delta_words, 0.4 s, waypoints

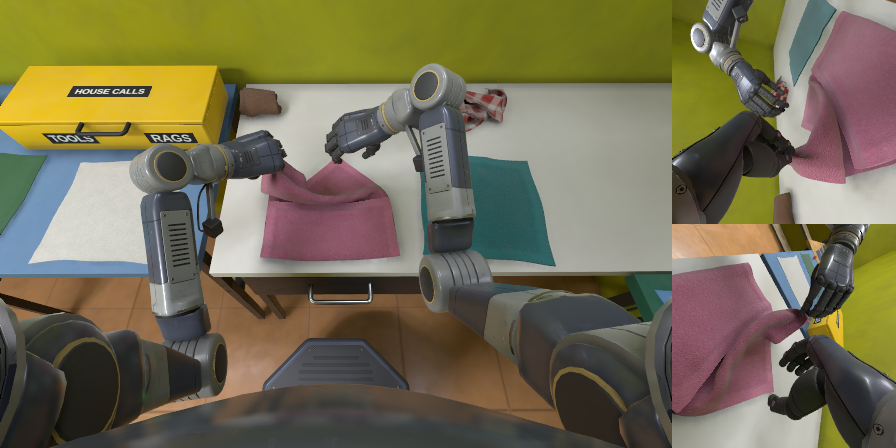R 36 524 446, -6 94 34, -99 -1 -15, 45, tips 15 17 124, 21 76 125, 4 77 125, -12 77 122, -27 79 109. L -130 507 407, 3 80 60, -97 18 -18, 0, tips 14 -45 123, 23 -53 127, 4 -44 123, -13 -47 122, -28 -49 109. Base. Head 0 62. Camera 1400, 0 88 47, 100 0 0

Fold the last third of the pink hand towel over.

R left 15 down 20 away 14 tipnear 6 ccw 7 tipright 2t499499499i500500500m500500500r500500500l500500500 L left 4 down 11 away 6 tipnear 2 ccw 1 tipright 1t507462477i495528486m502507496r500500500l500499500 B500500500 E500500
